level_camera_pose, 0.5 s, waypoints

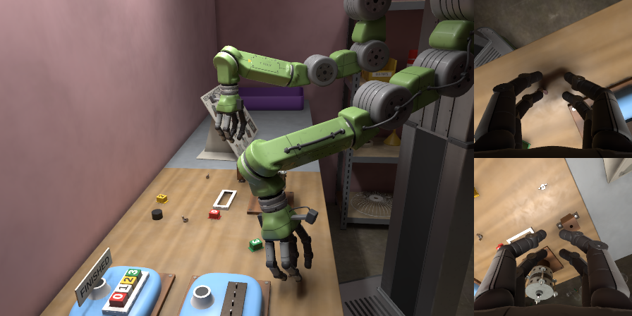R -33 389 1167, 0 100 0, 64 0 77, 19, tips 19 -17 146, 18 18 146, -18 18 147, -18 -18 147. L 109 523 639, 28 94 -18, -55 0 -83, 33, tips 18 25 147, 18 -24 147, -18 -24 146, -18 24 146. Base. Camera 563, -1 37 93, 100 4 0
R492597542500600500564500577019t500500500i500500500m500500500r500500500 L527631410528594482445500417033t500500500i500500500m500500500r500500500 B500500500

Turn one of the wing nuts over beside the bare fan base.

Ri500501500 L528633410528594481444500417032
